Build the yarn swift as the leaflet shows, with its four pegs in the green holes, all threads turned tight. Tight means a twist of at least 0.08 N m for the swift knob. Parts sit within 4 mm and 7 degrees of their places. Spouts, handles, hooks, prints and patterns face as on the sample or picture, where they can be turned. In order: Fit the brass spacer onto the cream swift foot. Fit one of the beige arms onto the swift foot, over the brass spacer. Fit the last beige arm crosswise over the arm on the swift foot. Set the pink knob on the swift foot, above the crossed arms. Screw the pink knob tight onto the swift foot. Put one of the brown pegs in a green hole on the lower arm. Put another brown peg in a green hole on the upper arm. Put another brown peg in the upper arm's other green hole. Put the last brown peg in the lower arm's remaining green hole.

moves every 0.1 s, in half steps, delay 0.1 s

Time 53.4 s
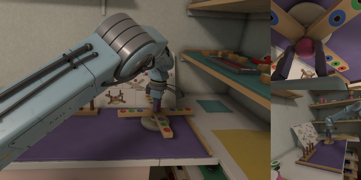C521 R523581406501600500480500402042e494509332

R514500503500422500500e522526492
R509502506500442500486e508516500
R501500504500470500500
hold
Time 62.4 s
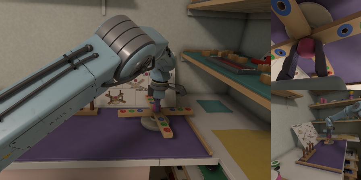C521 R523581407501600500479501402032e491507335

R487500506500602500500
R488500508500604500500
R490500510500604500500
R492500513500604500500
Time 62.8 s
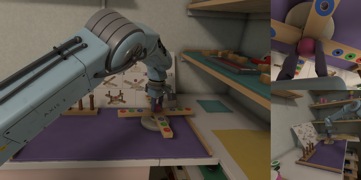C521 R520581409501600499417501445032e486505338

R493498515502606500500
R495498515502606500500
R499498516500608500500e488510522
R503498517500612502500
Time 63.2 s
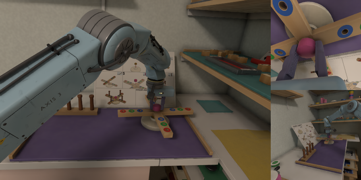C521 R520581412501600499402501522032e482506343

R505498515502612500500
R508498514502612500500
R510498512502612502500
R512498510500612502500
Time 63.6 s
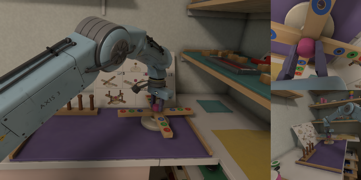C521 R521581414500600499443501582032e480508347

R513498507500614500500
R513498505502612500500
R514498501502612500500
R513498498500610500500
